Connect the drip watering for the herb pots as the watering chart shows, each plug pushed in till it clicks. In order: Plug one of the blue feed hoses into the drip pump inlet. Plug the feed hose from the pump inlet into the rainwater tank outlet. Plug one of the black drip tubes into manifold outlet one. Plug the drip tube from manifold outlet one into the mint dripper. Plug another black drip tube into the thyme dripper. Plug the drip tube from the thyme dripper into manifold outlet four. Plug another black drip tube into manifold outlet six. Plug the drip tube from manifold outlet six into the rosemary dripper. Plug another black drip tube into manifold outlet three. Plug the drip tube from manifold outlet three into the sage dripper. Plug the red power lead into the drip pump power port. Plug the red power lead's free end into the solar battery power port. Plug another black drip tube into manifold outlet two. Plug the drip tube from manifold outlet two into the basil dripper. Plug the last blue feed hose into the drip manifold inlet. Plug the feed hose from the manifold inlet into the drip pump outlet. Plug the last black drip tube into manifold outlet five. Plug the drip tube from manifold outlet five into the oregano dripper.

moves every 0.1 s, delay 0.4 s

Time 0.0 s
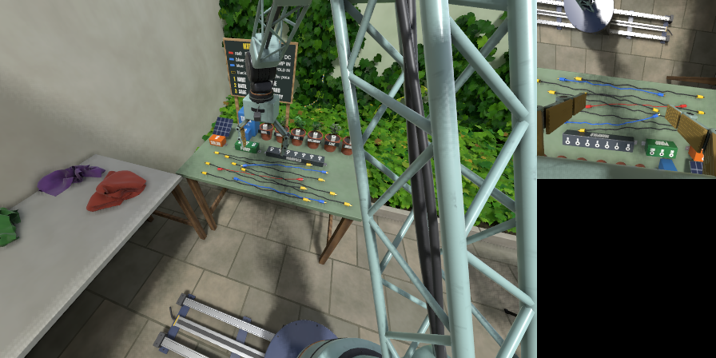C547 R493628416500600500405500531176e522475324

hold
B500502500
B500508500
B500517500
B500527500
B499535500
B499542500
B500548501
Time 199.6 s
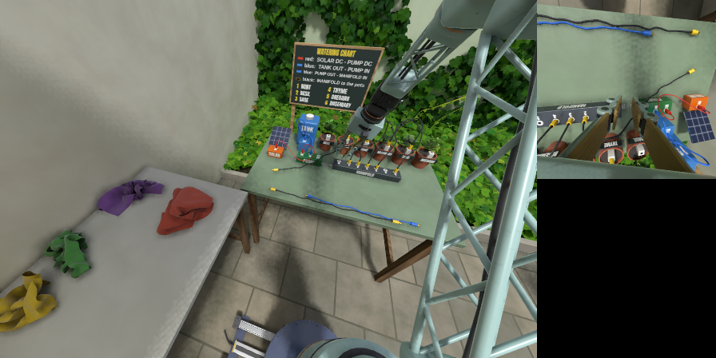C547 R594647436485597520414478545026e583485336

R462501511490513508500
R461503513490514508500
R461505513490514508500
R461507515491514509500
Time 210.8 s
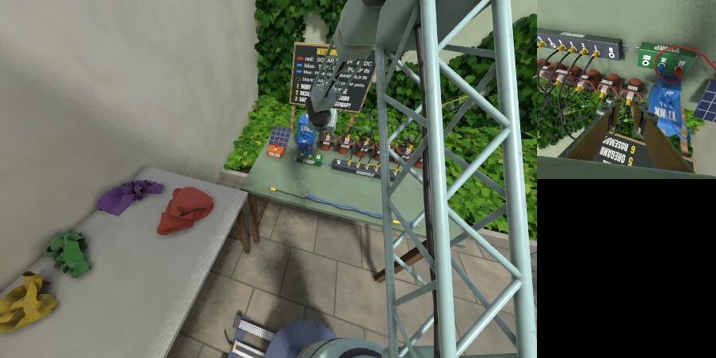C547 R581638468541571557410522537026e549488343

R511500458482491496500
R516504460482491496500
R520507463483491496500
R523509466483491496500
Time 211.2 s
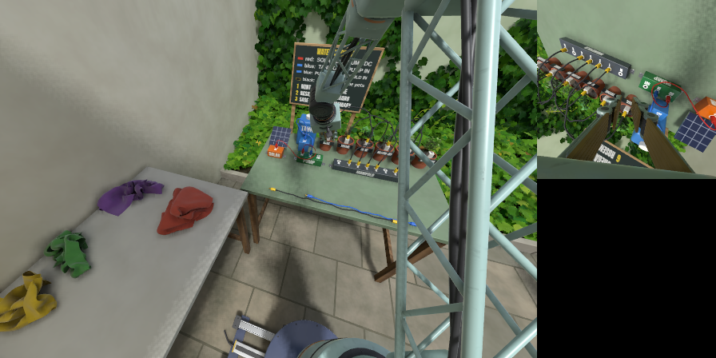C547 R579633446538580546408535515026e550475329

R525509468483490496500
R525509469483490496500
R525509469484491495500
R525510469484491495500
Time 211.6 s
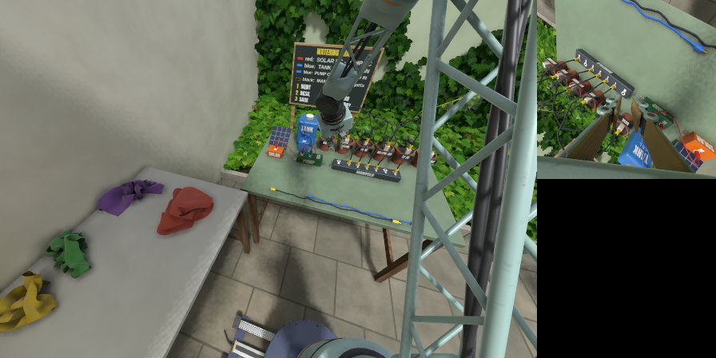C547 R586635430538587533410543492026e554472325

R525510469484491495500
R526510469483491495500
R526510470484490495500
R527511471484490495500
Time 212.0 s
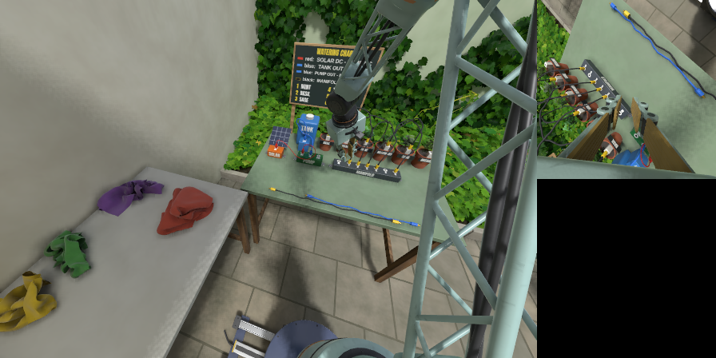C547 R597638416540590519416544468026e559472325

R528512471484491494500
R528512472484491494500
R530512472484490494500
R531512472484490494500
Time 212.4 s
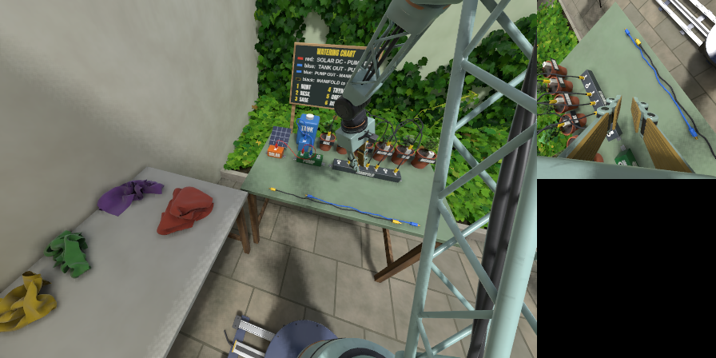C547 R608643403544590506426540446026e564474327

R531514472485490494500
R532514472485490494500
R533514471484490494500
R534516470484490494500
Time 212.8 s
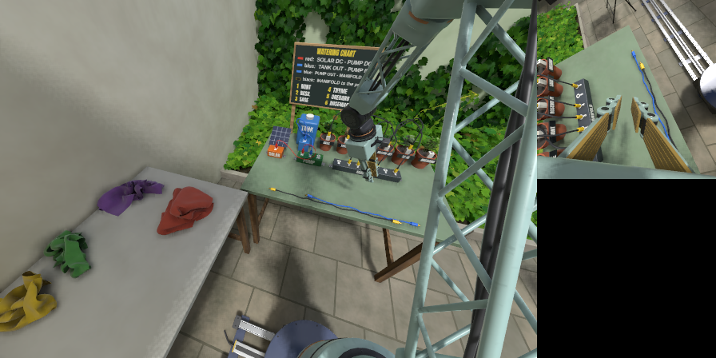C547 R620647391550586493438530428026e569478331

R535519470485491494500
R533524472486491494500
R530529476487491495500
R521528485491494496500
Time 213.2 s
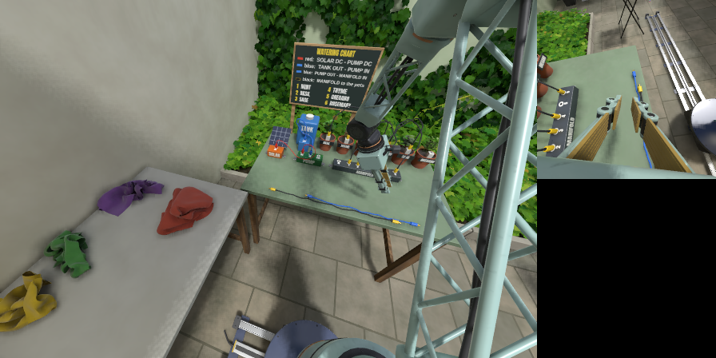C547 R632653381557581484450519415026e574482335

R511523493496497497500
R504515498
R502509499
R501504500500500500500
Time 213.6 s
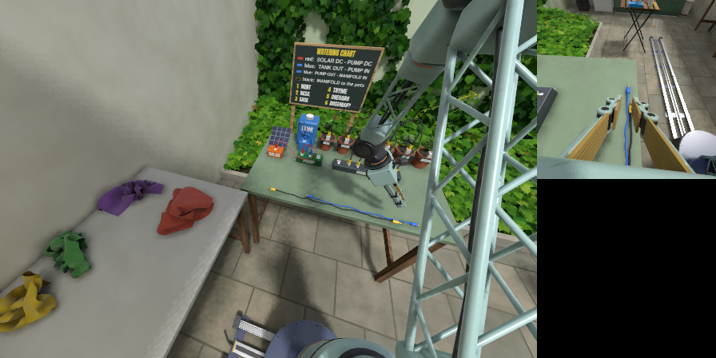C547 R648664368565572477465501406026e583495345

R501503500
hold
hold
hold
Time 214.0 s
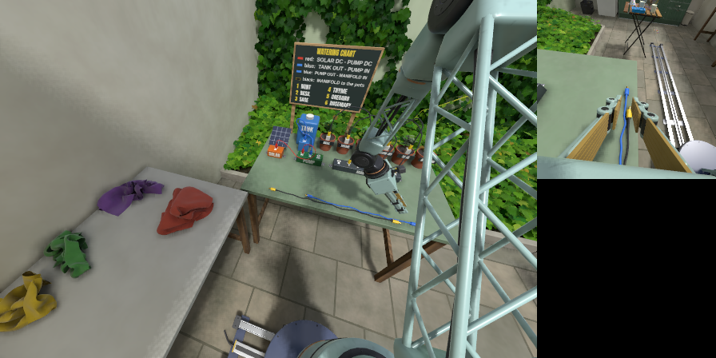C547 R650670367567570476466500406026e584499349

R509507496499500497500
R519514493498500494500
R529521490497501491500
R532523488496501488500
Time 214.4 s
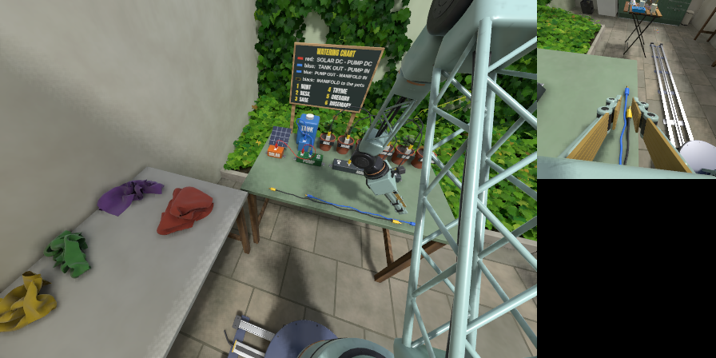C547 R650670367567571476466500406026e584499349

R530525489496500488500
R524525491496499490500
R515520494498499493500
R508517497
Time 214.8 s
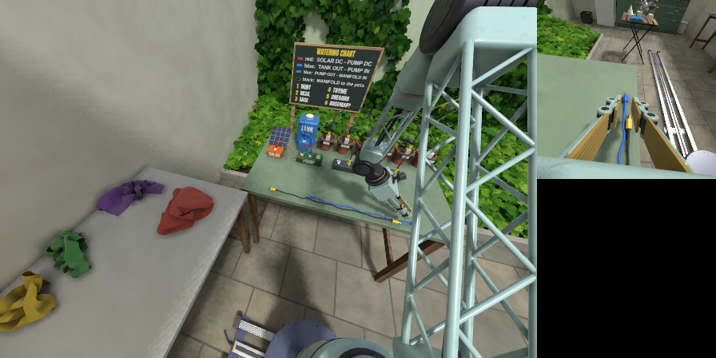C547 R659677364572563473465500406026e588507354

R503511498
R501507499
R500503500
hold
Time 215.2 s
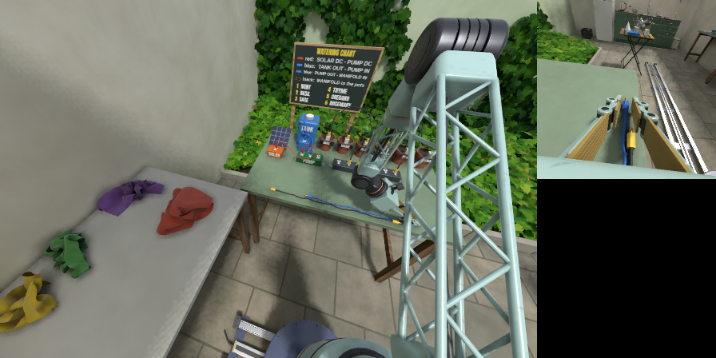C547 R669687360579553470464500407026e595526364

hold
R500500500500500500490
R500500500500500500474
hold
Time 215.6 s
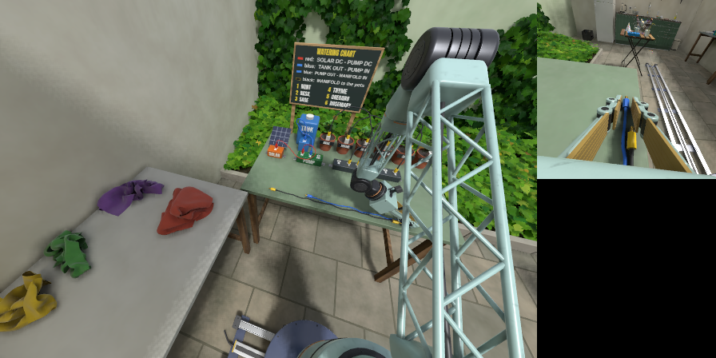C547 R669689360580553470465500406026e596528365

hold
hold
hold
R498488502501500501500
R492476504502501503500
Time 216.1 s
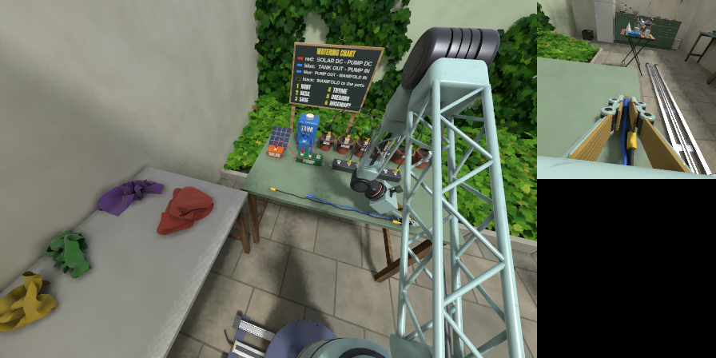C547 R669689360580553470465500406015e596528365

R476471505504502506500
R461475507505503508500
R451481507506504509500
R449486507506505510500
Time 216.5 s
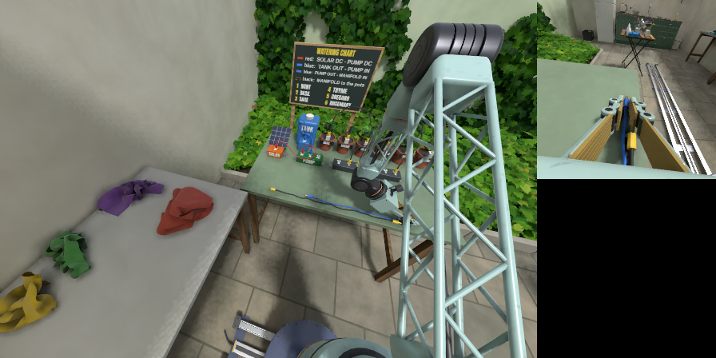C547 R667684361579554471465501406014e594522362

R449489506506505511500
R449489506507505512500
R448490506508505513500
R449490506508505514500
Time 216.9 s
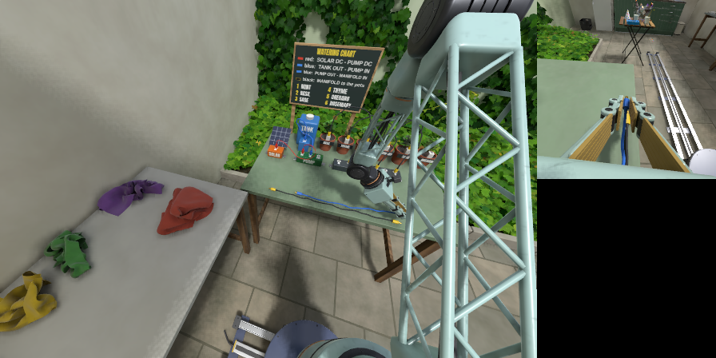C547 R648675363571565474461506408014e581506355

R449490506507505514500
R449490505508505514500
R450491505508505514500
R451491504508505515500
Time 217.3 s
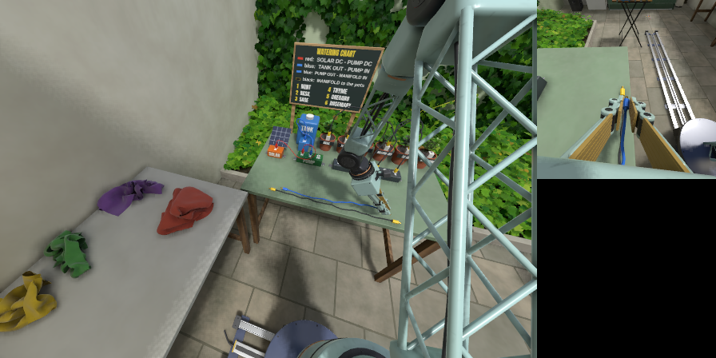C547 R626670366559578479456510411014e570493346

R450491506508504515500
R450490507509504515500
R454491514509505515500
R461492522508505516500
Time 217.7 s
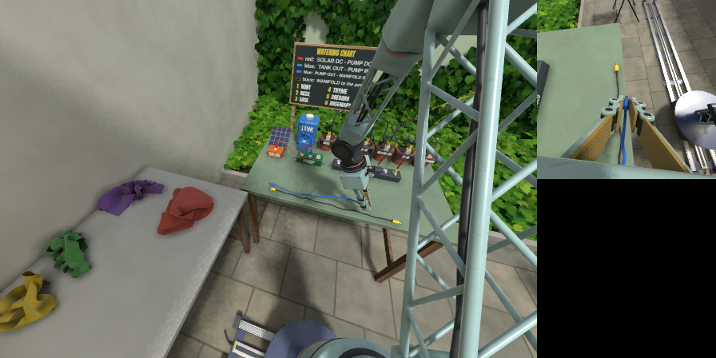C547 R604666368544589486448513415014e563481336

R476494535508504516500
R493495545509504515500
R509497549509504515500
R518497549510504514500
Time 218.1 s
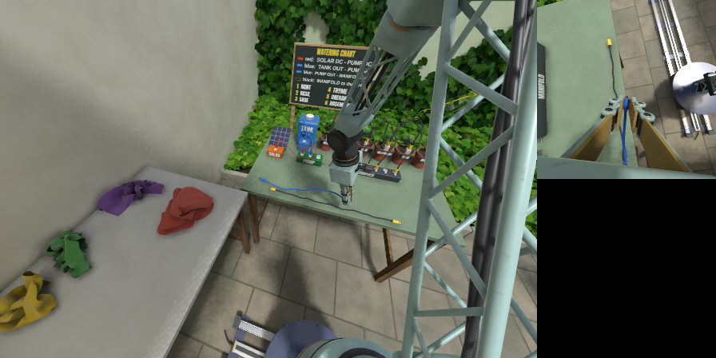C547 R585662374527596496441514420014e559474327

R522498547511504513500
R522499546511503512500
R523499546511503511500
R523499547510504511500
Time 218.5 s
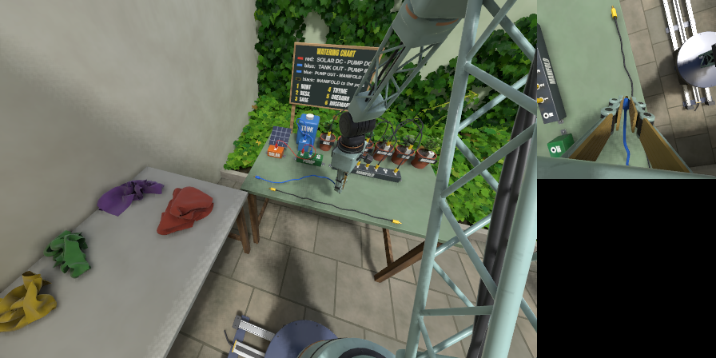C547 R585660394508599506434510425014e569475328

R524500549511504511500
R524500550511504512500
R523500550511504512500
R523499550511504511500
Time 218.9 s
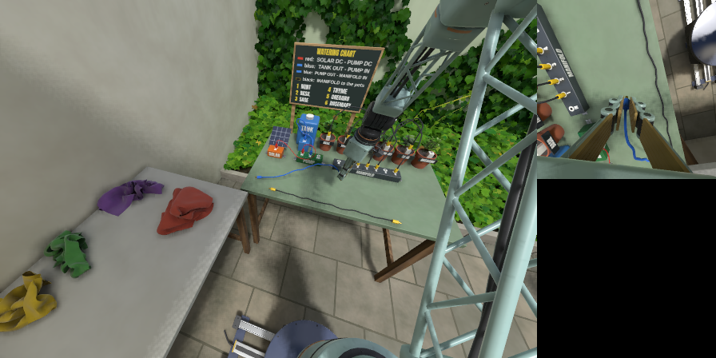C547 R595659413493598517429507430014e582481331

R523501551511504510500
R522503552511504510500
R519510550510503510500
R515519546509503509500
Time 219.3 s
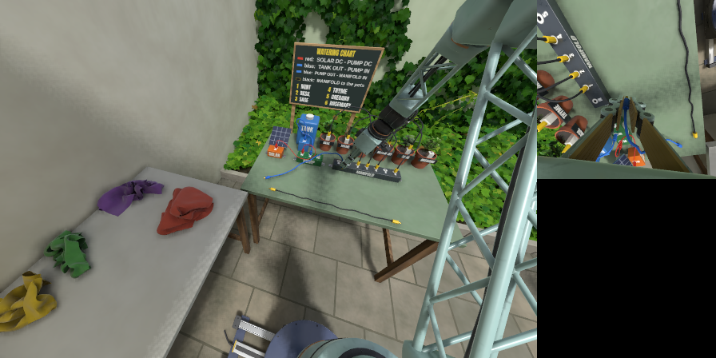C547 R603659431481594527425504434014e592488336

R510524534508503506500
R503523519
R499516507
R498511503
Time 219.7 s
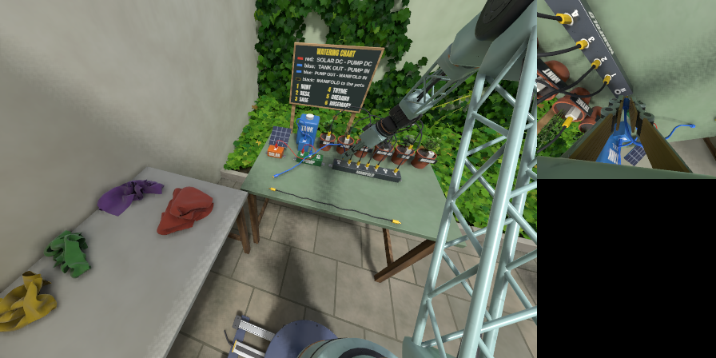C547 R612662452470588537422500438014e603501344

R499506501
R499503501
R500502500
hold
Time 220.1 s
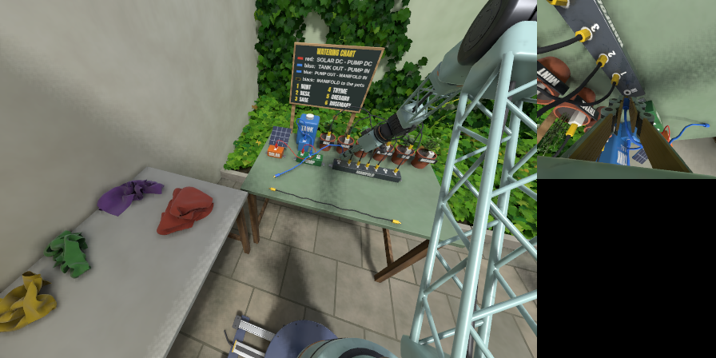C547 R613671460468584543420501439014e608512350

hold
hold
hold
hold
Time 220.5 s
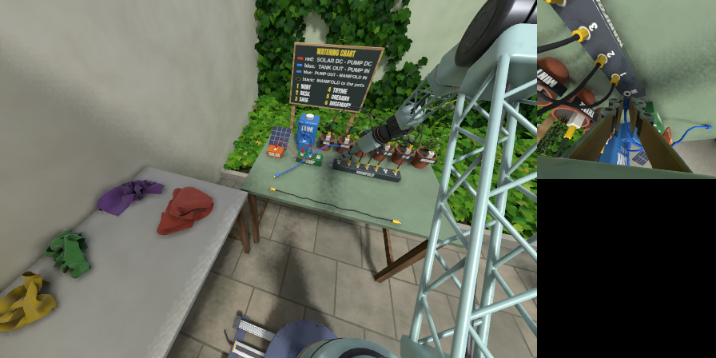C547 R613671460468584543420501439014e608513351

hold
R500500500500500501500
hold
hold
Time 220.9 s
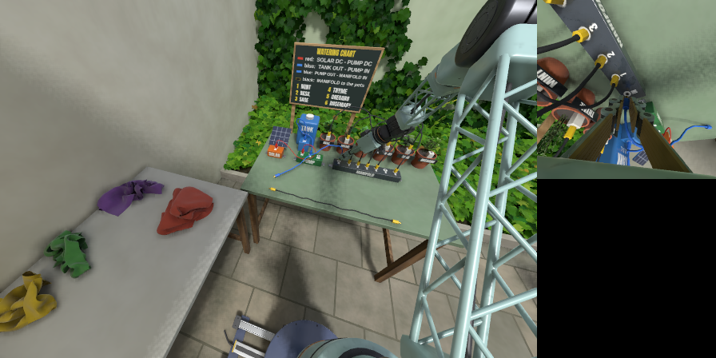C547 R613671460468584543420501439014e608513351

R499503500
R499507500
R500509501
R500508500
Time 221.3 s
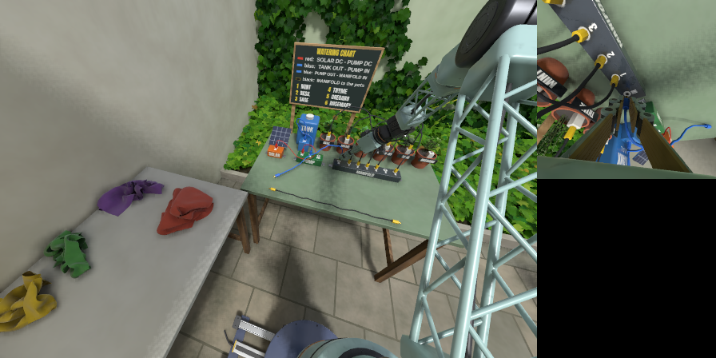C547 R613671460467584543420500439014e609513351

R500508500
R500509500
R500509500
R500509500
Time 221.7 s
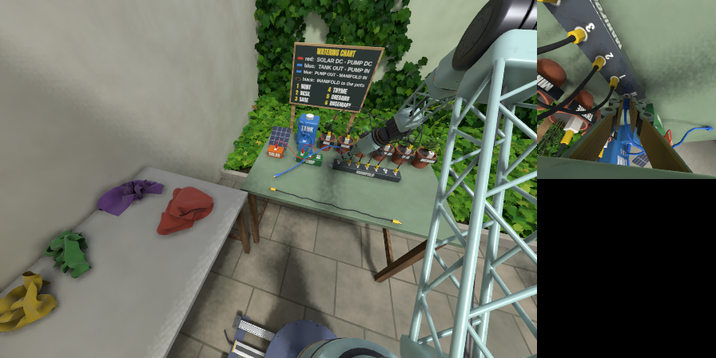C547 R613674460467584543420500439014e609515352

R500510500
R500509500
hold
hold
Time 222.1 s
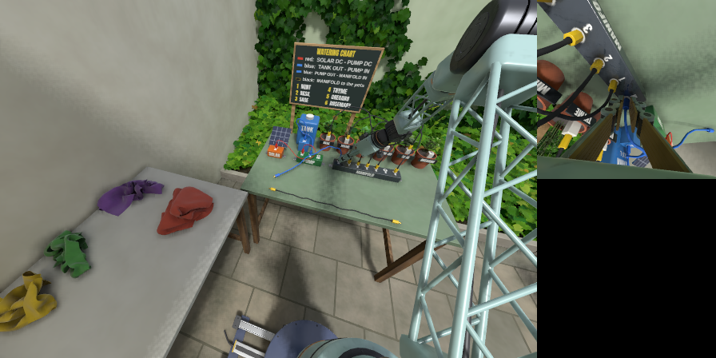C547 R613677460467584544420500439014e610517353

hold
hold
R500504500
R500502500499500499514
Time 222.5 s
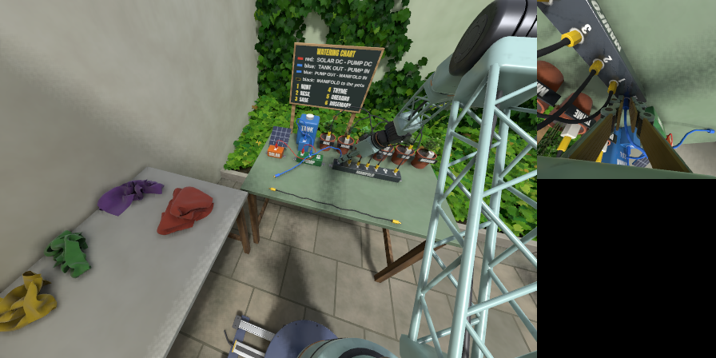C547 R613678460466583544420500439014e610517353

R500502500499500499511
hold
hold
R500499500
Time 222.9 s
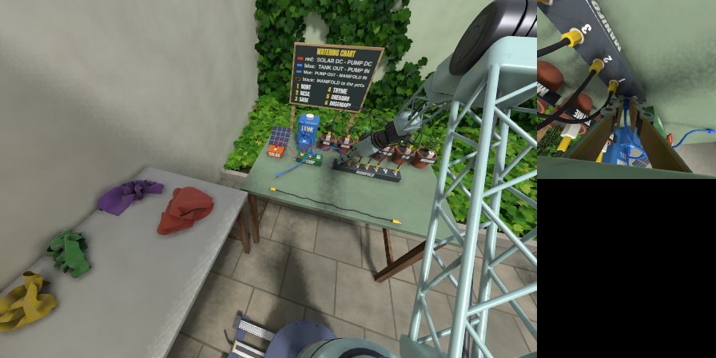C547 R613678460467584543421500439016e610517353

hold
hold
hold
R504489495
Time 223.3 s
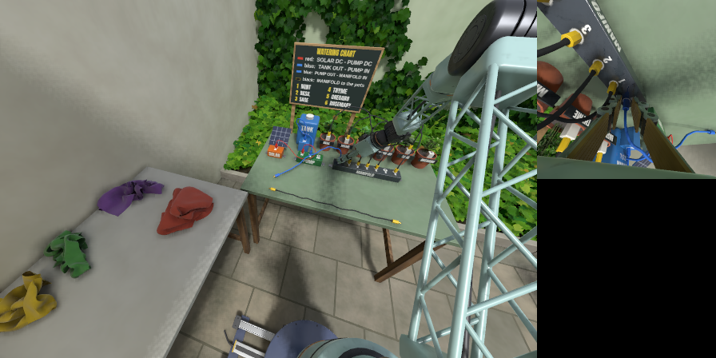C547 R613678460467584543420500439026e609517353

R507477489500501500500
R505465483496506500500
R499463480492511501500
R488467477490514502500
R478475476489515502500
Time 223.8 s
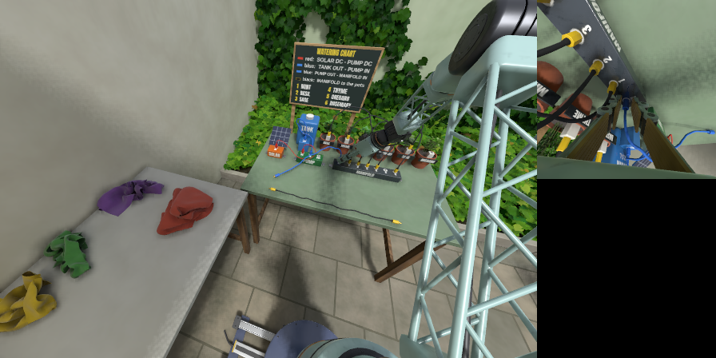C547 R614675458467584543420500440026e610513350

R469483480488515502500
R466486483488515501500
R465488487488515501500
R464489490488515502500
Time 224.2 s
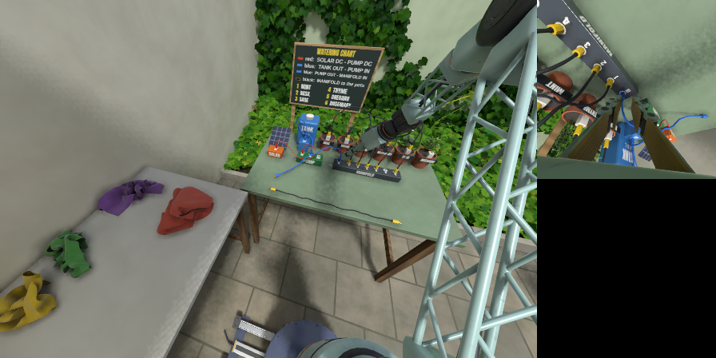C547 R611660450473587540411493455026e602498342

R465490492488515502500
R465490493488515502500
R465490495489515502500
R465491497489515502500
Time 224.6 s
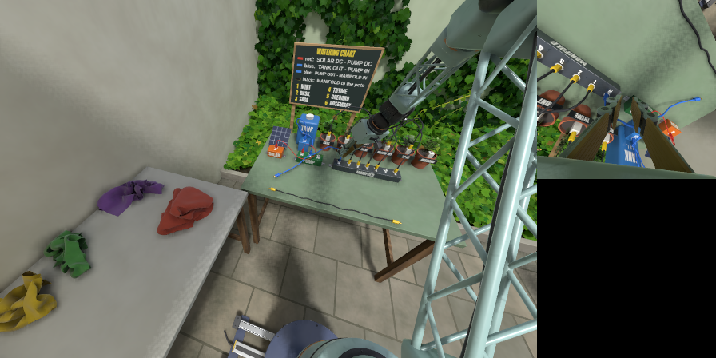C547 R597654443479592533403486478026e589489339

R465491498489514502500
R466492498489514502500
R466494499489515502500
R465494501490515502500
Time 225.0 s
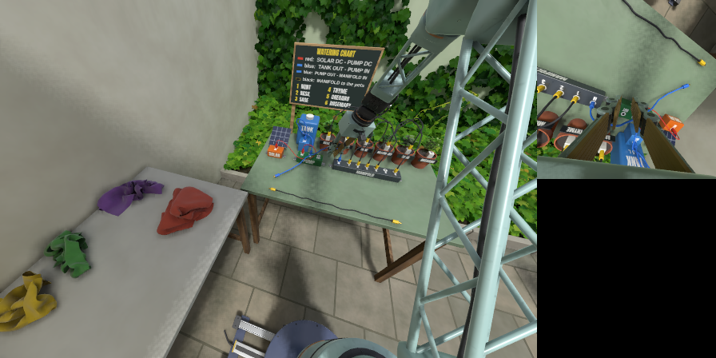C547 R584650440482596524402482500026e580487338

R465495503490515502500
R465497503490515503500
R465499505490515503500
R464500506490515503500
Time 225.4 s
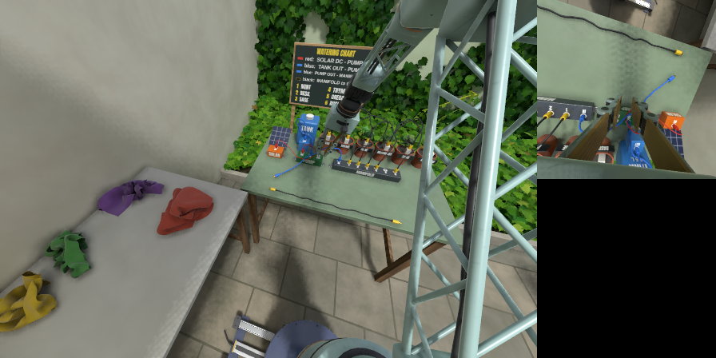C547 R568646439484598511406482529026e568487341

R463502508490515503500
R464504508490515503500
R463506510490515503500
R463509510490515503500
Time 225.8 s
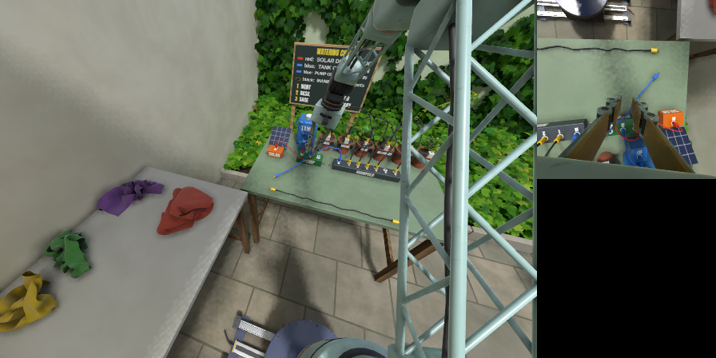C547 R554645441484599502414485549026e562491345

R463516509491515503500
R465522507492514503500
R476523503495509503500
R488522500497504502500
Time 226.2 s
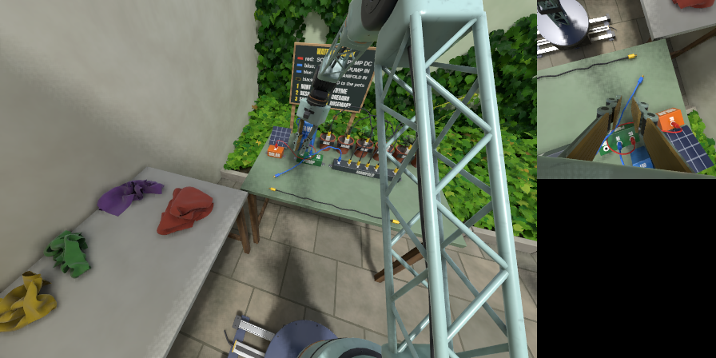C547 R536646445480597490431493572026e552502355

R496515498500502502500
R498510499
R500505499
R500502500
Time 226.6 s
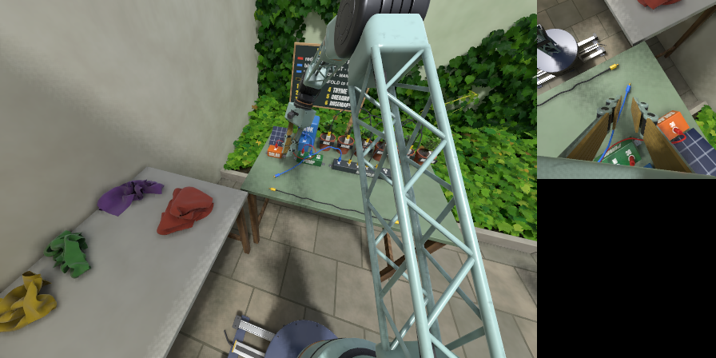C547 R524655447476595482444501583026e548512362

hold
hold
hold
R497513497498502504500
